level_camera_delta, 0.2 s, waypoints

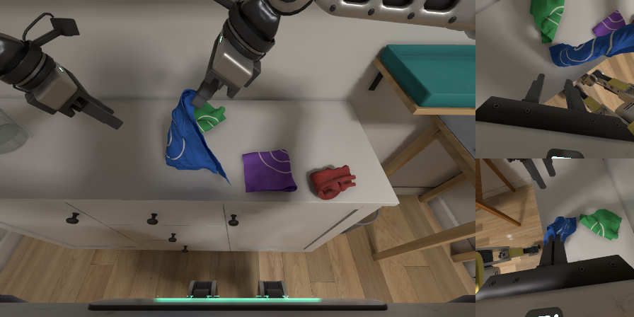R -68 222 291, -60 80 4, 6 0 100, 2. L -265 280 307, 33 92 22, 68 -7 -73, 40. Base. Head 0 54. Camera 1286, 0 81 58, 100 0 0

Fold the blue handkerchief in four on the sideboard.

R503490502499500496498 L494505499505513492500
